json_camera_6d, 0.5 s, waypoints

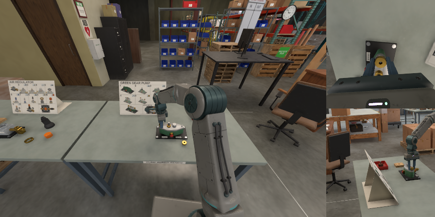R -14 115 780, 2 80 60, -16 -59 79, 31. Camera 649, 0 -80 -60
{"arm": {"position": [-0.014, 0.115, 0.780], "rotation": [-0.986, 0.112, -0.121, -0.164, -0.594, 0.787], "gripper": 0.031}}

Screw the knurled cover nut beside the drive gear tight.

{"arm": {"position": [-0.011, 0.113, 0.778], "rotation": [-0.975, 0.147, -0.166, -0.221, -0.587, 0.779], "gripper": 0.046}}
